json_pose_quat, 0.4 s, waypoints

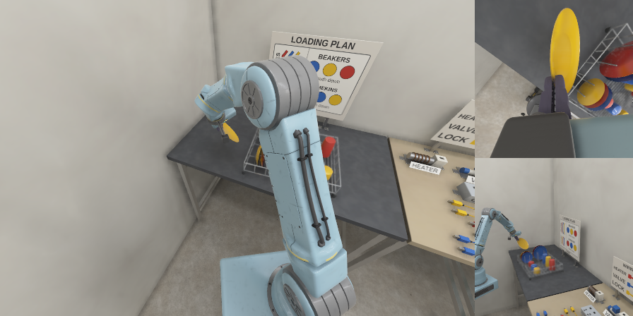R 630 181 210, 45 -9 -89, 41 -86 29, 2. Base. Camera 19 176 679, 67 -8 -73, -11 -99 0
{"arm": {"position": [0.630, 0.181, 0.210], "rotation": [0.102, 0.942, 0.239, 0.210], "gripper": 0.002}, "base": [0.000, 0.000, 0.000]}

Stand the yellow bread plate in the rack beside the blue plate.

{"arm": {"position": [0.617, 0.049, 0.286], "rotation": [-0.025, 0.966, 0.090, 0.240], "gripper": 0.000}}
